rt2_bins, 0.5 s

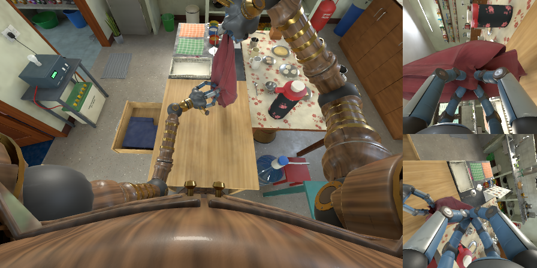R 763 -92 715, 68 18 -71, 43 -88 19, 5, tips 0 -10 175, 12 -3 176, 3 15 174, -10 0 175. L 729 -60 389, 61 -79 -9, -60 -38 -71, 33, tips 0 27 179, 26 0 178, 0 -26 178, -26 0 178. Base. Camera 100 1 1077, 44 2 -90, 4 -100 0

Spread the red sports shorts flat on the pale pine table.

0 128 128 128 128 128 128 255 128 128 128 128 128 128 128 128 128 128 128 128 125 132 128 128 128 128 207 128 127 127 127 128 127 128 129 128 129 128 128 128 128 128
